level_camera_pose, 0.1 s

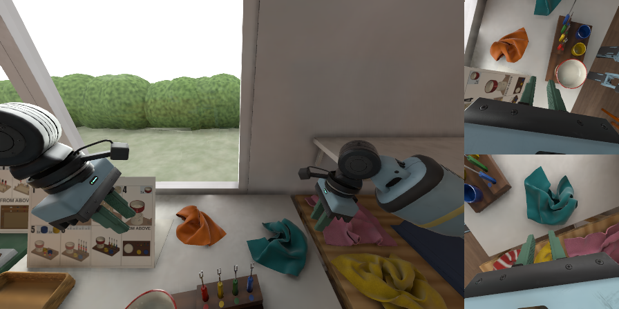R 242 374 294, -14 99 2, 18 0 98, 28. L -220 268 213, 29 95 12, 14 8 -99, 23. Base. Head 0 29. Camera 577, 0 48 88, 100 0 0
R560594324486599502518500598028 L445567303529595512514508401023 B500500500 E500500

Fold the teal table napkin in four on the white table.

R560593324486599502518500598028 L445567302527596510513506401023 E499501
